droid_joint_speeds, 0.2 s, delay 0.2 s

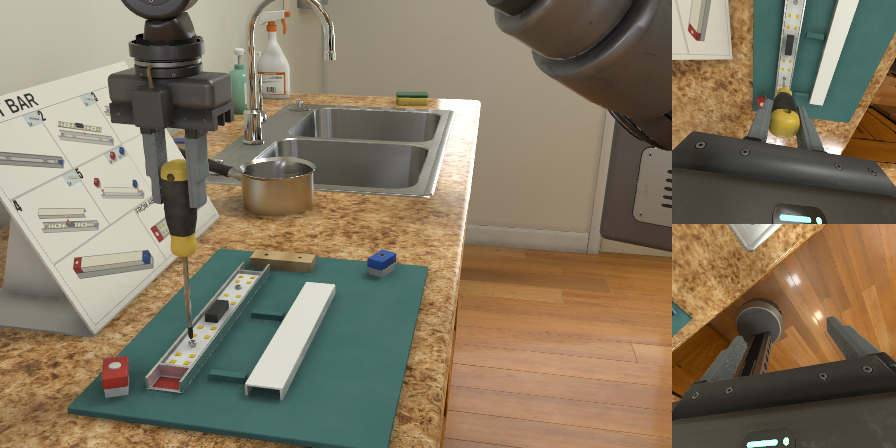R joints -20 137 38 119 -73 41 149, 409 -375 313, 0 0 -100, 0 -100 0, 110. L joints 132 44 -130 106 -73 25 -108, 504 372 201, 1 -2 -100, -96 -29 -1, 31. Torso joints 778. Camera -13 859 427, 52 -78 -35, -83 -55 0

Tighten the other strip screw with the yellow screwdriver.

[-0.01, -0.01, 0.00, 0.02, 0.01, -0.02, 0.01, 0.00, -0.07, 0.05, 0.14, 0.03, -0.09, -0.07, 2.17, 1.00, 0.008]
